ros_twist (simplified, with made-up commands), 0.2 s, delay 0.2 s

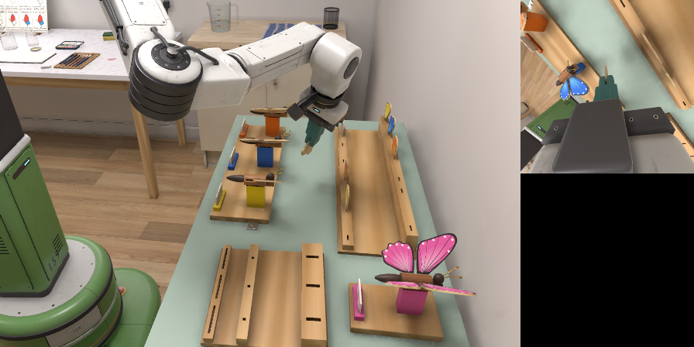R 727 -41 146, -13 31 -94, 78 -56 -29, 2. Base. Camera 630 -910 638, -2 83 -56, 100 2 -2

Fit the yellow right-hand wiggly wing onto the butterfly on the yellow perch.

twist: {linear: {x: -0.099, y: -0.101, z: 0.019}, angular: {x: 0.30, y: 0.21, z: -0.58}}
gripper: {position: 0.000}
cmd_vel: {linear: {x: 0.000, y: 0.000}, angular: {z: 0.00}}
